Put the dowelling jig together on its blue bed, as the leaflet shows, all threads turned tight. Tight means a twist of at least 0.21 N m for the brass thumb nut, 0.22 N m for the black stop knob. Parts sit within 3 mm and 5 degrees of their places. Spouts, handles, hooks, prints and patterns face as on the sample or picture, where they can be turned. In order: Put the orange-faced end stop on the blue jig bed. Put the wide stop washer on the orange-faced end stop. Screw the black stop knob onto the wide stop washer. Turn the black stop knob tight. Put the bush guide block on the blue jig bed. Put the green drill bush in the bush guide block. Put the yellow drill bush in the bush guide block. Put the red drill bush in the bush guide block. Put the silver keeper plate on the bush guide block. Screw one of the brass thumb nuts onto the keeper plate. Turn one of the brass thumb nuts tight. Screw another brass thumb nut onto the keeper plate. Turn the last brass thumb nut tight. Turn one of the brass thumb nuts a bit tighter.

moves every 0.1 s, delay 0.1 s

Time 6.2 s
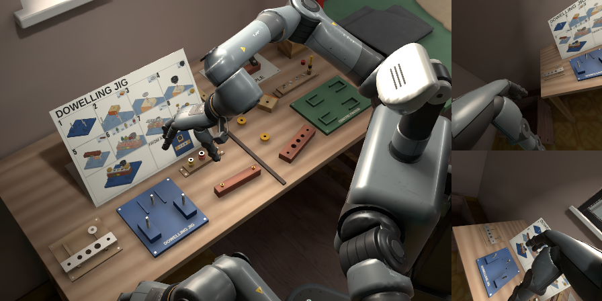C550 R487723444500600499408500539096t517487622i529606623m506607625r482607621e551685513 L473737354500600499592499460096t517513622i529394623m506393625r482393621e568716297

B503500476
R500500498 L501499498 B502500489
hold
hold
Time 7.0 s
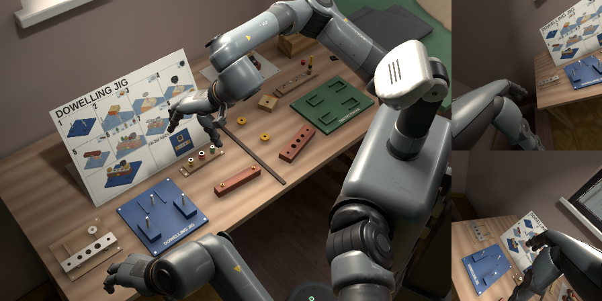C550 R488723453500600500412500547096t517487622i529606623m506607625r482607621e558685517 L468737364500600500588500453096t517513622i529394623m506393625r482393621e557716301

hold
hold
hold
R501501499498500499500
R503503497495500498500
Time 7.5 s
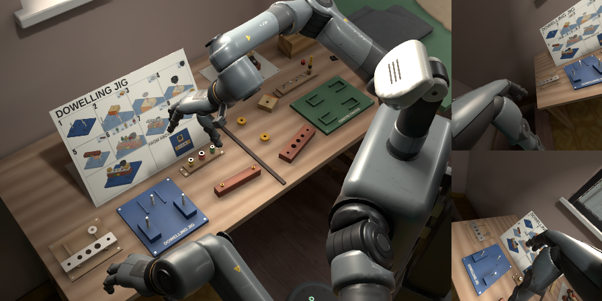C550 R488723453500600500412500547096t517487622i529606623m506607625r482607621e558685517 L468737364500600500588500453096t517513622i529394623m506393625r482393621e557716301

R505505496493500497500
R507506494490500496500e503507507
R509506492487500495500e505507509
R511505490484501494500e505512511
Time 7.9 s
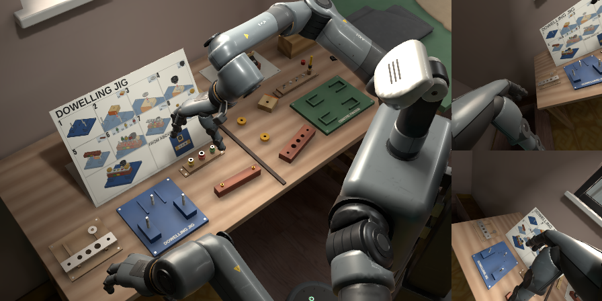C550 R490725451505599489412509546096t517487622i529606623m506607625r482607621e558688519 L468737364500600500588500453096t517513622i529394623m506393625r482393621e557716301

R512504488481501492500e506514512
R514502487478502491500e507516513
R515499487475503490500e509518515
R516494487472504489500e511520516
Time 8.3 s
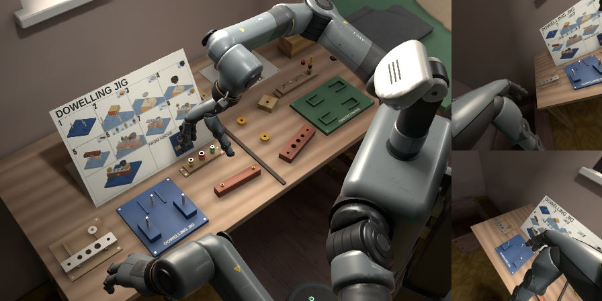C550 R496727445515591462415531542096t517487622i529606623m506607625r482607621e561694524 L468737364500600500588500453096t517513622i529394623m506393625r482393621e557716301

R515489488470506488500e513521516
R514483490468507487500e515521516
R513477493466509486500e517523516
R510471498464511484500e520526517
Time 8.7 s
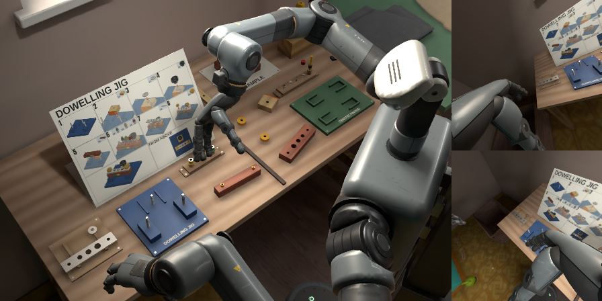C550 R503721438524563426426561528096t517487622i529606623m506607625r482607621e566702531 L468737365500600500588500453096t517513622i529394623m506393625r482393621e557716301

R506466505462512482500e522527516
R501462514461513481500e524525515
R495459524460515479500e527525514
R490459535459517478500e530524513
